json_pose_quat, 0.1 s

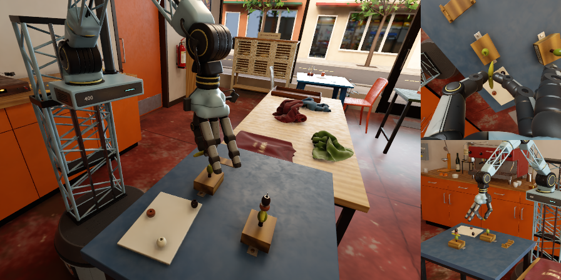R 782 -53 165, 0 1 -100, 91 -41 0, 7, tips 0 -17 176, 30 113 167, 0 13 178, -30 114 166. Camera 1098 -504 472, -49 74 -46, 82 57 6
{"arm": {"position": [0.782, -0.053, 0.165], "rotation": [0.003, -0.838, -0.545, -0.004], "gripper": 0.007, "thumb": [0.000, -0.017, 0.176], "index": [0.030, 0.113, 0.167], "middle": [0.000, 0.013, 0.178], "ring": [-0.030, 0.114, 0.166]}}

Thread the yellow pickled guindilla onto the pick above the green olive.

{"arm": {"position": [0.781, -0.038, 0.174], "rotation": [0.003, -0.771, -0.637, -0.003], "gripper": 0.000, "thumb": [0.000, -0.013, 0.174], "middle": [0.000, 0.007, 0.175]}}
